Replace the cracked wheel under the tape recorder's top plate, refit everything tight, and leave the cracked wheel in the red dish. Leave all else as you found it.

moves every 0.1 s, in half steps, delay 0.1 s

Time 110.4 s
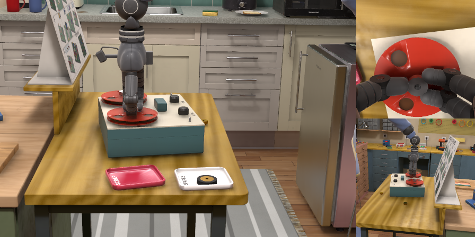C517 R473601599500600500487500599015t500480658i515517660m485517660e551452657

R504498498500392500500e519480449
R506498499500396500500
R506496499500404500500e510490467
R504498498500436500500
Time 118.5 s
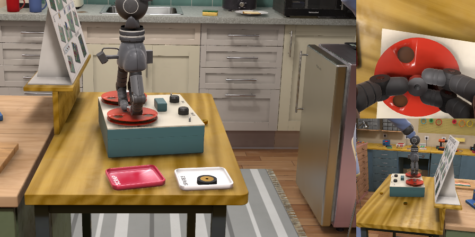C517 R473601599500600500462500592015t500480658i515517660m485517660e552451655

R504498501500396500500
R503496500500430500500
R501494498500472500500e500500500
R502492497e493508520
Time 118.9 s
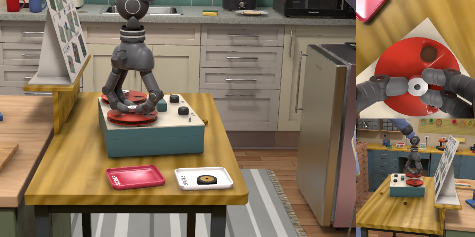C517 R473601599500600501412500548015t500480658i515517660m485517660e556447647

R502490497t500503499i500497499m500497499e489510524
R501490498500500500500e490508523
R502488497e491508518
Re493508512
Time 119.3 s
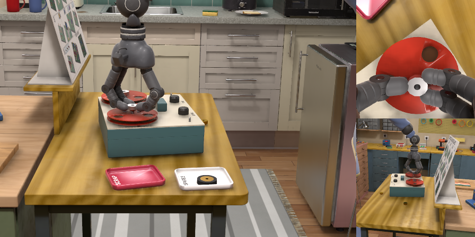C517 R473599599500600500411500545015t500480658i515517660m485517660e555448651

hold
hold
hold
R501474498500502500500e499502517
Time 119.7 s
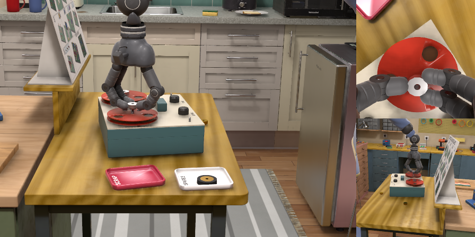C517 R474598599500600500411500545015t500480658i515517660m485517660e555448653

R498450493500506500500e502500530
R480440470500518500500e492506507
R462450441500530500500
R446472416502536501500t500504498
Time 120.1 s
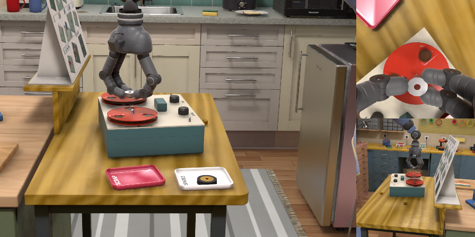C517 R471589596500600500415500553015t500480658i515517660m485517660e555448656

R439490405502538501500i500496498m500496498e444552442
R437498404500536500500t500505497e434566444
R438498407500536500500e439568438
R439498408502536501500e440576434
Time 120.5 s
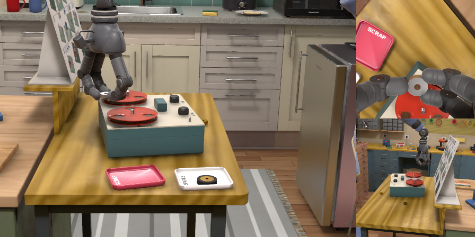C517 R458587577501600500432501574015t500480658i515517660m485517660e546457645

R441502407500536503500t500504498e443580426
R446524413500536503500e441590429
R453548423500536503500e443594433
R469576451502536501500
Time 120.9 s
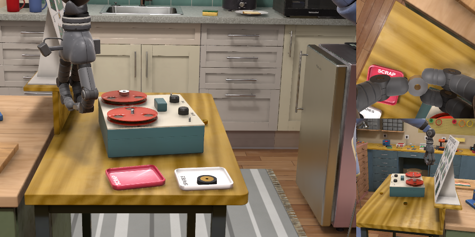C517 R446590559501600500454500589015t500480658i515517660m485517660e534472630

R487594477500536503500
R498598496500538503500
R500590503499536502500
R502578501499532502500
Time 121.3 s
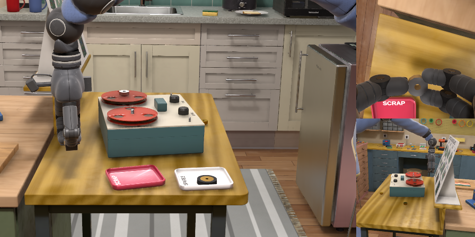C517 R442609554501600501480500598015t500480658i515517660m485517660e525489625

R503566500499528502500
R504550498500518503500
R503538500t500503499
R503524500500500500500i500497499m500497499
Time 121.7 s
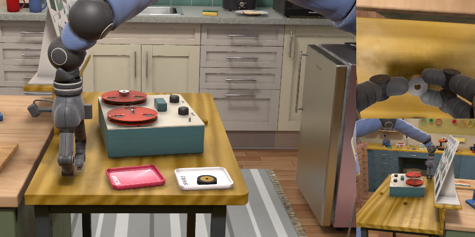C517 R442623554500600500497500600015t500480658i515517660m485517660e520499628

R503514500
hold
hold
R501502498t500502499i500499499m500499499
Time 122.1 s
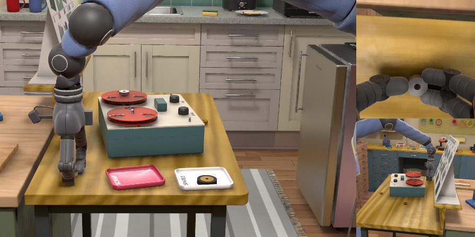C517 R443625554500600500497500600015t500480658i515517660m485517660e519501628

Rt500500499i500499500m500499500
Rt500498500i500501500m500502500
R501500498t500497500i500503500m500503500
R501498498t500496500i500505500m500505500
